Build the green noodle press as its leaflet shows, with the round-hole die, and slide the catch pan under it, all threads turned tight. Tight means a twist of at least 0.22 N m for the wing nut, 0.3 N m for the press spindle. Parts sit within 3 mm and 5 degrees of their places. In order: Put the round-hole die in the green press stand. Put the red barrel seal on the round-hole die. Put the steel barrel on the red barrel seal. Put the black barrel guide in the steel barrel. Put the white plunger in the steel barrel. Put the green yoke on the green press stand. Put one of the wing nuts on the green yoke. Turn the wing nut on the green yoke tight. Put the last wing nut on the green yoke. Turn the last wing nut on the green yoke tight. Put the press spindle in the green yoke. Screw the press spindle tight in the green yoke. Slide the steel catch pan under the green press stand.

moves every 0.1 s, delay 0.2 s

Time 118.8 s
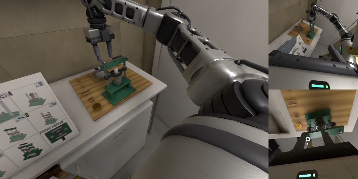C543 R466551365500600499569501573052e531516343 L408475255544549575586500449110e386512181 E458543

R524500484e529498500
R514500476e520494499
R501500474e507494499
R488500481e494493499
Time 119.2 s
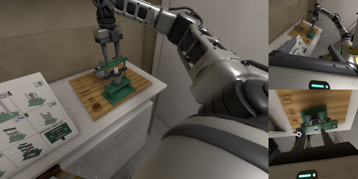C543 R475550360500600500569500572051e542515343 L408475255544549575586500449110e386512181 E458543

R478500491e482495499
R475500503
R476500515500500500500
R484500523
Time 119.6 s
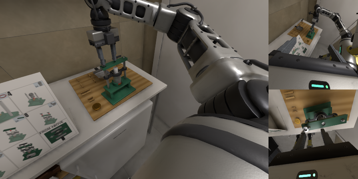C543 R468551356501600500569500573052e536513343 L408475255544549575586500449110e386512181 E458543

R496501525
R510501520
R521501510
R526500498500501500500
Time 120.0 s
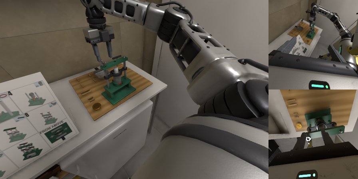C543 R465551365500600499569500572052e531513342 L408475255544549575586500449110e386512181 E458543

R525500486
R516500478
R504500474
R491499479
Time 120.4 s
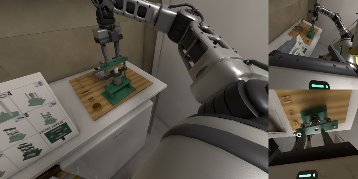C543 R474551361500600500570500572051e542514343 L408475255544549575586500449110e386512181 E458543

R480500488
R475500500
R475500513500500500500
R482500522
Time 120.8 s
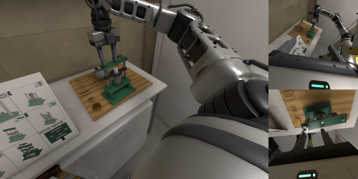C543 R468551356501600500570500572051e536514343 L408475255544549575586500449110e386512181 E458543

R494501526
R508501521
R519500512
R525500501
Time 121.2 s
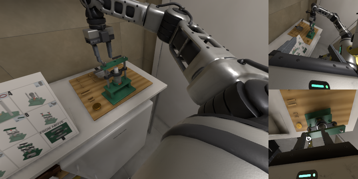C543 R465551365501600499570500572052e531514342 L408475255544549575586500449110e386512181 E458543

R525500489500501500500
R518500479
R508500474
R494500477
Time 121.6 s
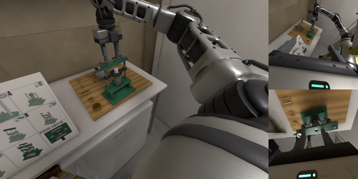C543 R474551361500600500571500571051e541515343 L408475255544549575586500449110e386512181 E458543

R482500486
R476500498
R474500510
R480500520
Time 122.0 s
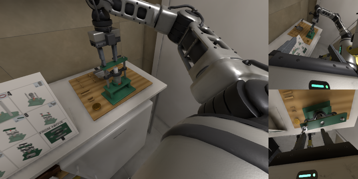C543 R469551356501600500571500571051e537514343 L408475255544549575586500449110e386512181 E458543

R491501526
R505501523
R517501515
R524501504501501500500e523500502
